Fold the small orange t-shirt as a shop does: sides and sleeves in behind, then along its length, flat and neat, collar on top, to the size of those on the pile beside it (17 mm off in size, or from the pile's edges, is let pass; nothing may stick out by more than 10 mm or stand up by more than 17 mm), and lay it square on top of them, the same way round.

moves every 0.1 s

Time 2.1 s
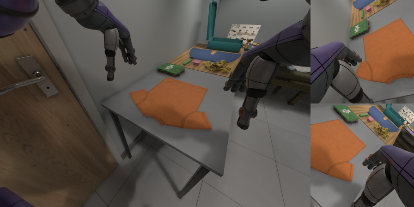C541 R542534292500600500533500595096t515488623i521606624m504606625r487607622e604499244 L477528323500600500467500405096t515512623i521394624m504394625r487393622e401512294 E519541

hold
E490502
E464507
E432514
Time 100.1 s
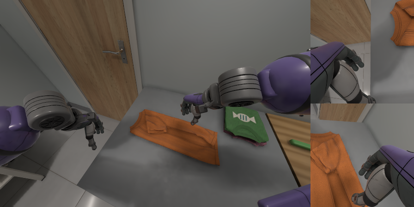C547 R536585313503599490468511594040t515520624i521574625m504575625r488576621e613520277 L442600297507594466518466408069t515495625i521411625m504411625r487410621e385553242 E489547

R516487507503497501500t500504500i500498500m500498500
R510492505502498501500t500499500i500501500m500500499
R505496503i500501500m500501500
Rm500501500
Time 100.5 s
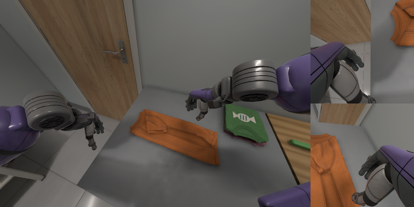C547 R540582315503600492465508593039t515520624i521575625m504574625r488575621e618522270 L442600297507594466518466408069t515495625i521411625m504411625r487410621e385553242 E489547

hold
Ri500499500
hold
R499501499499500500500
R498502497498501501500
R496502495496502503500
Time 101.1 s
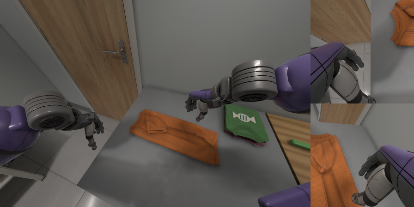C547 R539582314502600491466509593040t515520624i521574625m504575625r488575621e618522270 L442600297507594466518466408069t515495625i521411625m504411625r487410621e385553242 E489547

R494503492493502506500
R492503490491503507500
R489503487489504509500
R487503484487506511500
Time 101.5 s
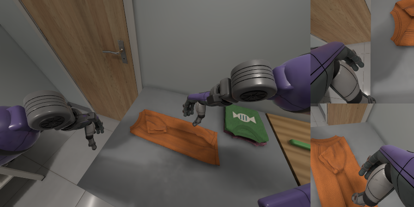C547 R535584309491597478468518593040t515520624i521574625m504575625r488575621e618523270 L442600297507594466518466408069t515495625i521411625m504411625r487410621e385553242 E489547

R485502483485507513500
R483499482482509514500
R481496481480510516500
R479493482479512517500
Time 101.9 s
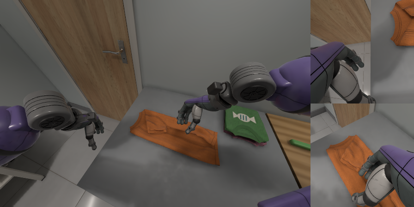C547 R526582299464582455475538589040t515520624i521574625m504575625r488575621e618524269 L442600297507594466518466408069t515495625i521411625m504411625r487410621e385553242 E489547

R477489484476514518500
R476484487474516519500
R477480491473518520500e501500498 Le500501500
R478476496471520521500e501500497
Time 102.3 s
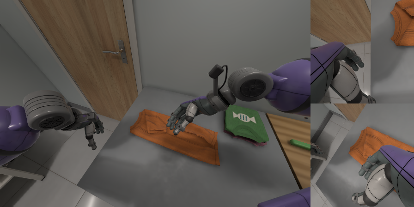C547 R514573294432546443481565574040t515520624i521574625m504575625r488575621e619525269 L442600296507594466518466408069t515495625i521411625m504411625r487410621e385553241 E489547

R480473503470522521500e501502498
R482471511467525521500e501504498
R485470519465527521500e502503499
R491473527465528520500e501503498
